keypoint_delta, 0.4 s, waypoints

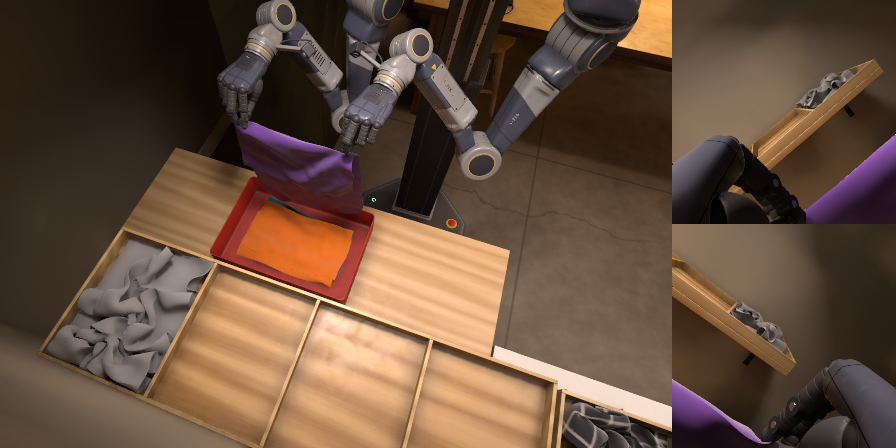R -212 688 612, -24 84 -49, -37 -54 -76, 0, tips 16 37 124, 24 47 125, 6 46 124, -10 43 56, -22 42 51. L 18 679 528, -30 84 -45, 47 54 69, 0, tips 15 -40 124, 23 -43 123, 6 -49 125, -10 -43 56, -22 -41 51. Base. Camera 1092, -1 89 46, 100 1 0

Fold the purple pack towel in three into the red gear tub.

R500500499t505542475i491479489m498483488r500500500l500500500 L500500499t506460475i494517491m497521486r500500500l501501501 B500500500
